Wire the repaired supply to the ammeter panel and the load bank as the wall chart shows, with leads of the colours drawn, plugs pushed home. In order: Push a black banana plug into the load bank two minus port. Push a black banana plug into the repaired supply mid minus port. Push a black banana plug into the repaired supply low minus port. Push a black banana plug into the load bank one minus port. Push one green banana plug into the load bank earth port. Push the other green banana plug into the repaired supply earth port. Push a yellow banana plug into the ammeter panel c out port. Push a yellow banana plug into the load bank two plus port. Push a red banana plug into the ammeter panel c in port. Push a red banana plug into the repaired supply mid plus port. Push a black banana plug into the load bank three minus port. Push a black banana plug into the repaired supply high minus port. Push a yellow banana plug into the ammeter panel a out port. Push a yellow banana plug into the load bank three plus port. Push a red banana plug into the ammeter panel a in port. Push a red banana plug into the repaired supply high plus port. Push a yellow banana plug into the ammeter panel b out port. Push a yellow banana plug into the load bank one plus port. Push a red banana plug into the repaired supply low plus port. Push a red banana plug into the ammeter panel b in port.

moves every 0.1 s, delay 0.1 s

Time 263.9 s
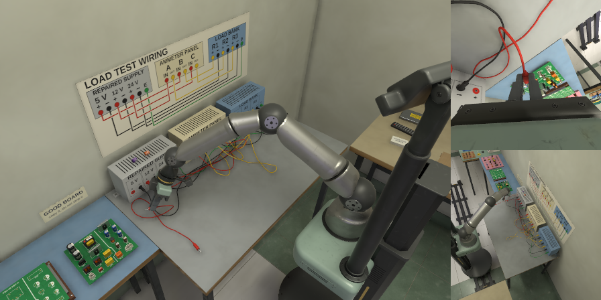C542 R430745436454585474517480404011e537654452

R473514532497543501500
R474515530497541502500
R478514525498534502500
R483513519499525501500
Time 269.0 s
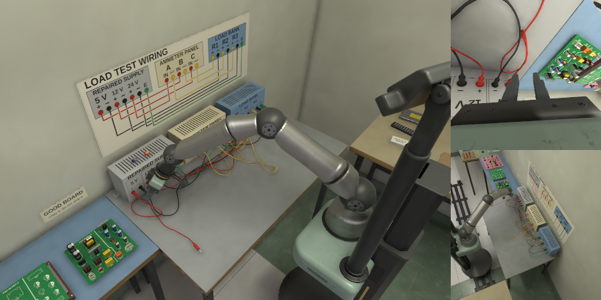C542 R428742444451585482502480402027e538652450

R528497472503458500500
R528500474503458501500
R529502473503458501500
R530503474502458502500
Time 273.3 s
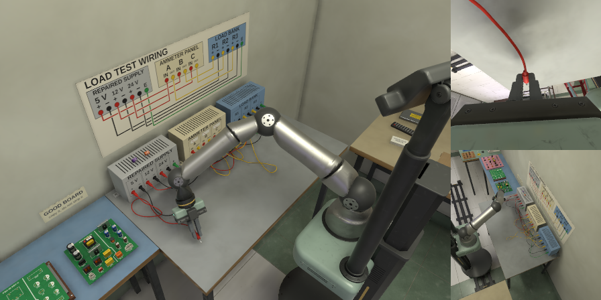C542 R476753416519587454592500539011e544660471

R512480556499543500500
R511485559500544500500
R510489561500544499500
R509492563500544499500
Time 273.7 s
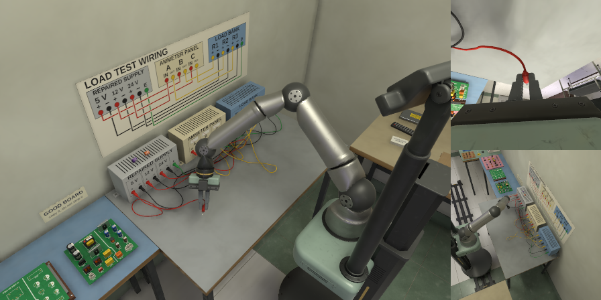C542 R481745441487587452596500473011e567645479

R509495565500544500500
R509497566501545500500
R508499567501545500500
R506501567500544500500
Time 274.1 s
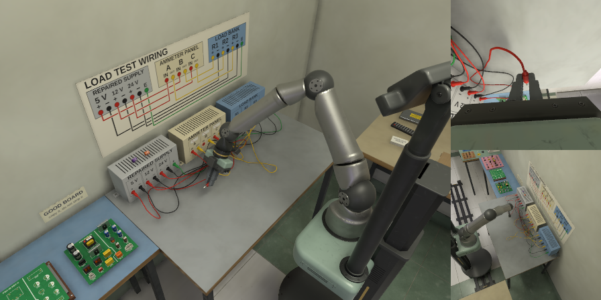C542 R484743471459587471557500418011e580636476

R505503569500544500500
R503506568501544500500
R502509567501544500500
R498512566501543500500
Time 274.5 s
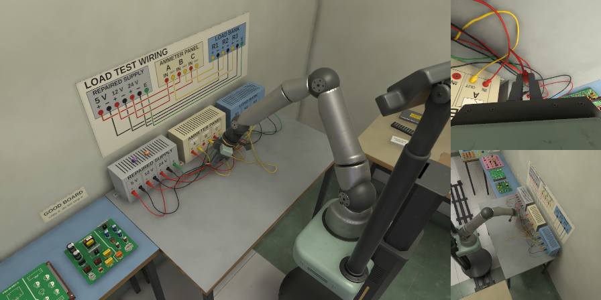C542 R486744497450587499501499400011e578634472

R495515563501541499500
R491516552501534499500
R488515539501525500500
R489513524501514500500
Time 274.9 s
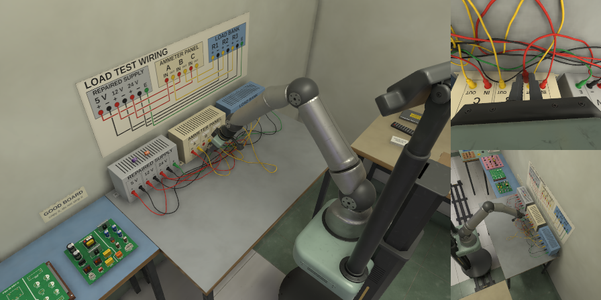C542 R484750525459587528443499418011e560639464

R491510512501506499500
R494506504
R497503500
hold
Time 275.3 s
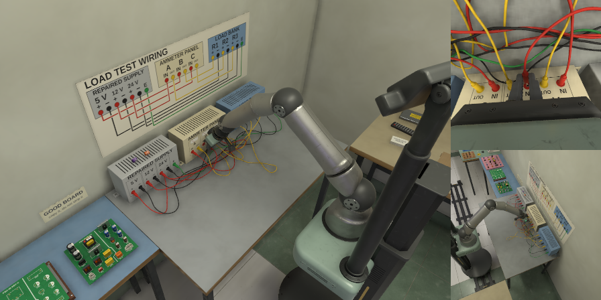C542 R480755532463587534432500427011e550646462

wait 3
R500500500
hold
hold
R498500502
R497500503
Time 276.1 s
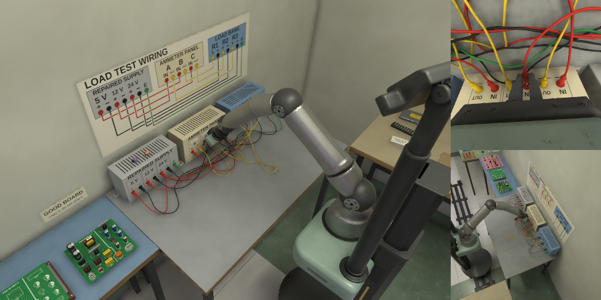C542 R480755532463587534432500426011e550646463

R496500504
R496500504
R497500503
hold
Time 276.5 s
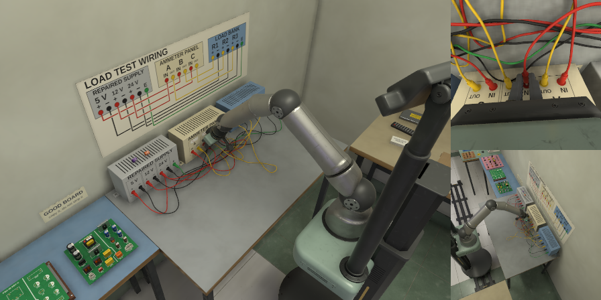C542 R478755534463587534432500426011e549647463

hold
R497500503
R494500506
R492500508
R492500508
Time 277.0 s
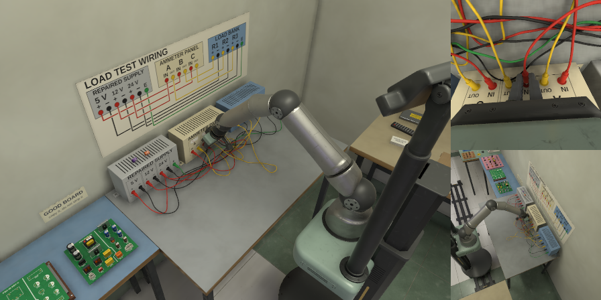C542 R477755535464587533432500426011e548649464

R492499508
R492500508
R495500505
R498500502
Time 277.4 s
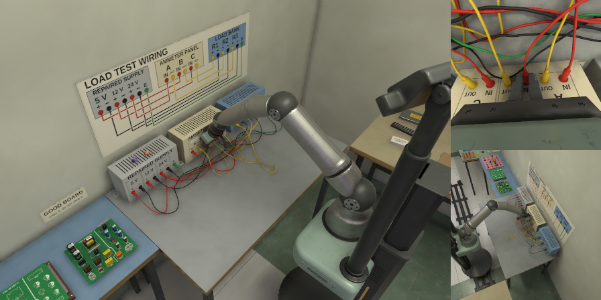C542 R476755536464588533432500426010e547650464

hold
hold
R500500500500500500500
hold
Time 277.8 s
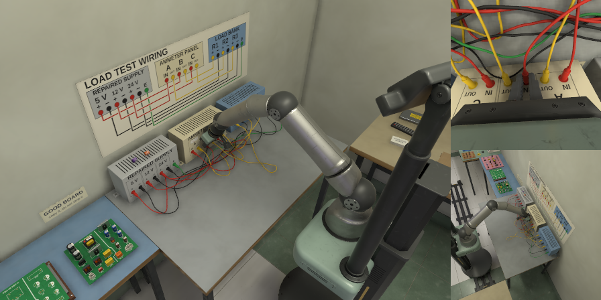C542 R476755536464587533432500426010e548650464

hold
hold
R500500500500500500516
hold
hold
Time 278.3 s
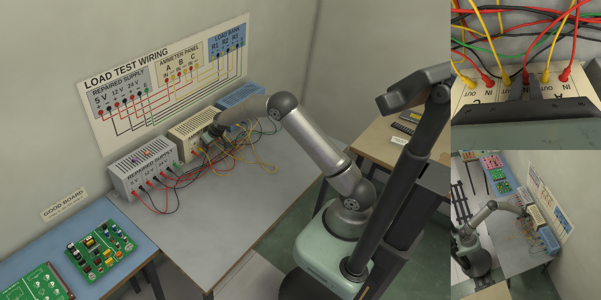C542 R476755536464587533432500426025e548650464

hold
R500498499
R502494498501500501500
R506488496
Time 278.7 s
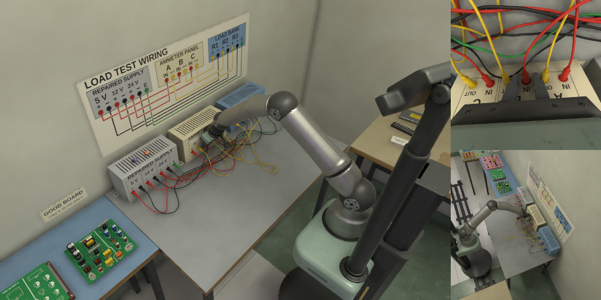C542 R476754536464587533432500426026e548650464

R513480492
R520473487
R529467484
R537465482500500500500
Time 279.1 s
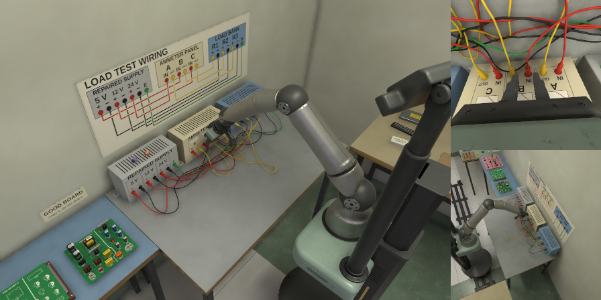C542 R485742530463587534432500426026e557637458

R543465481
R546468481
R549472482
R551474483
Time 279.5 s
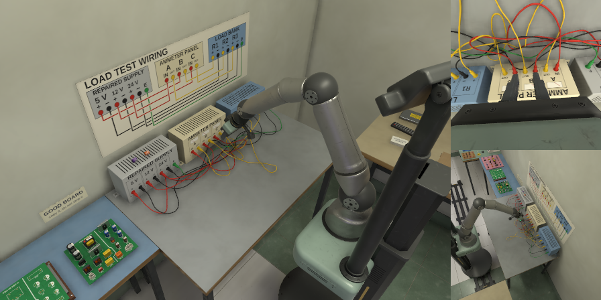C542 R502729523463586534433500426026e571626451

R552475483
R552478483500499499500
R551480484
R548482486499499500500
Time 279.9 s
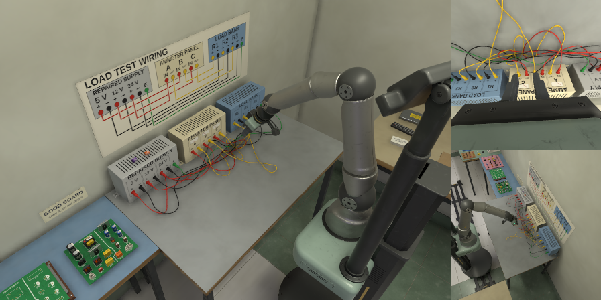C542 R525719516463586534433501426026e591616440

R541486488
R532490491
R521493494
R511496497
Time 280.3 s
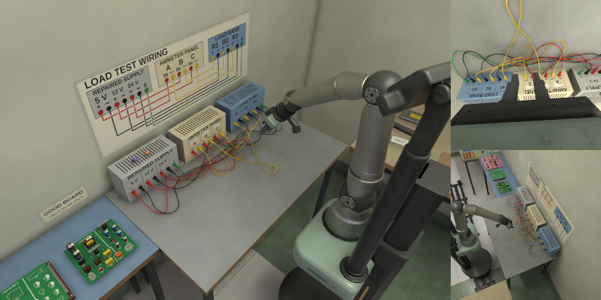C542 R542713511462586533434500425026e606612428

R505499499
hold
hold
hold
